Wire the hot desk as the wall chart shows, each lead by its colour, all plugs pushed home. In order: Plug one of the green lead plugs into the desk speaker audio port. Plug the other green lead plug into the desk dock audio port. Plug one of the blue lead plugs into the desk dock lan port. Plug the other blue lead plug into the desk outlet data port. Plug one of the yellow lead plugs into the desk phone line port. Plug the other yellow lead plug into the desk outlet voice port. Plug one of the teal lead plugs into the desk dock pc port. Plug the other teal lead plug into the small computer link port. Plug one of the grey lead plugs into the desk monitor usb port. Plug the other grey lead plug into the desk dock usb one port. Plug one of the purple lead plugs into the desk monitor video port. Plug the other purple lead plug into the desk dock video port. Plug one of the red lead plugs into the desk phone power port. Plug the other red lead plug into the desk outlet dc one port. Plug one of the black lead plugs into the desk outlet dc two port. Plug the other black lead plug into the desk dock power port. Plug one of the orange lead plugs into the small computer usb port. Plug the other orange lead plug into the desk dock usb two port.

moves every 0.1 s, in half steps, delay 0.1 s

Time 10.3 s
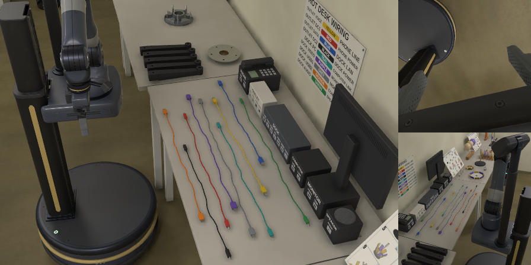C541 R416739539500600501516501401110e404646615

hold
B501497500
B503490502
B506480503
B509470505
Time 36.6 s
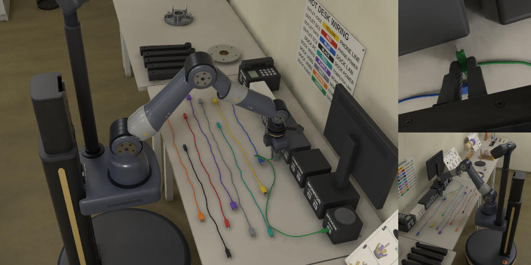C541 R580814579508600502525500403010e506707569

R502498498
R506496500500502498500
R506496500
R506496500
R508498500
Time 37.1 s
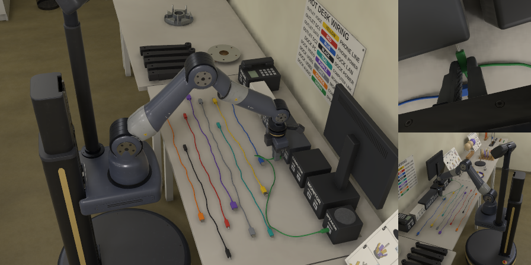C541 R581814579508600502524500403010e507708569

R510498502
R510498502
R510498502
R512500502
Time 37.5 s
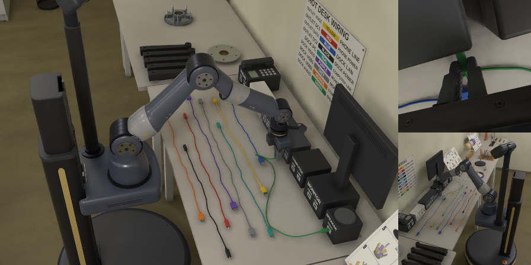C541 R583814579508600502525500403010e508709569

R514500504
R514500502
R516500504
R518500504
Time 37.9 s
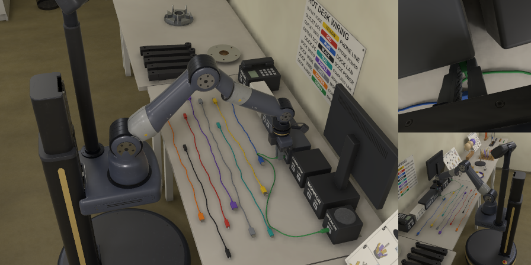C541 R585814580507600502524500403010e509710569

R520500504
R520500504
R524500506
R502500500500500500500
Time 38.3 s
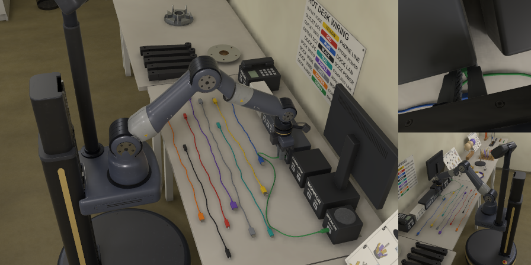C541 R586814580506600502524500403010e511712570

hold
hold
hold
R502500500
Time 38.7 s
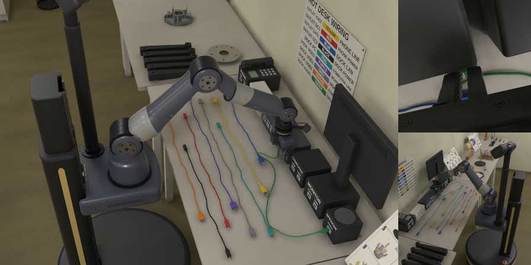C541 R586814580505600501524500403010e511712570

hold
hold
R500500500
R496500498
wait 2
R496500498500500500510
R496500498500500500507
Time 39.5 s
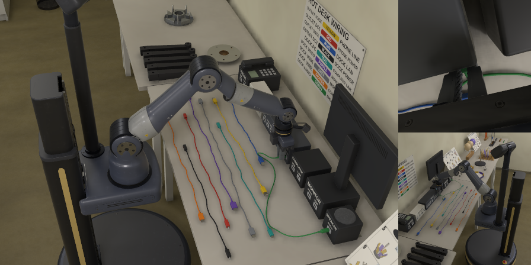C541 R586814580506600502524500403010e510711570

hold
hold
R496494498500502500500
R492484498500506500500
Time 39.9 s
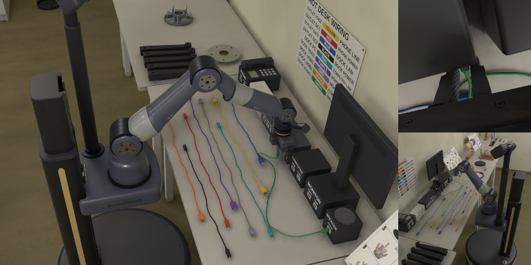C541 R586814580506600502524500403017e510711570

R484472498500512498500
R472462497502526496500
R464462497502540494500
R460472499500550492500
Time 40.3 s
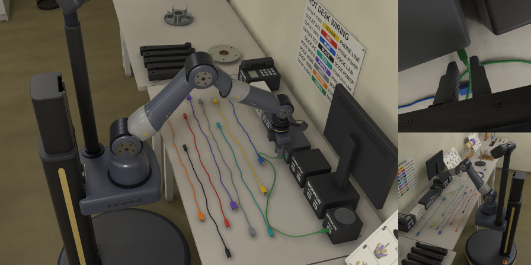C541 R582809580508600501514500401017e506707569

R462484503500556490503
R470490505500560490500
R476494506498560492500
R480498508496560492500
